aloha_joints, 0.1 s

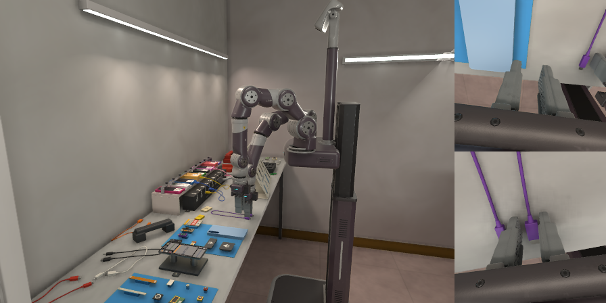R joints -59 75 14 63 0 28 -118, 303 215 812, 0 0 -100, -6 -100 0, 25. L joints 34 39 34 107 15 1 127, 309 357 895, 0 0 -100, -7 -100 0, 24. Torso joints 828. Base. Camera -5 1551 1408, 29 -94 -20, -96 -29 -1
[0.595, 0.680, 0.585, 1.866, 0.267, 0.009, 2.211, 0.26, -1.028, 1.315, 0.241, 1.101, 0.004, 0.485, -2.053, 0.26, 0.828, 0.000, 0.000, 0.000]

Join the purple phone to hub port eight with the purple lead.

[0.595, 0.681, 0.582, 1.867, 0.267, 0.010, 2.211, 0.26, -1.028, 1.322, 0.239, 1.094, 0.005, 0.488, -2.053, 0.05, 0.828, 0.000, 0.000, 0.000]
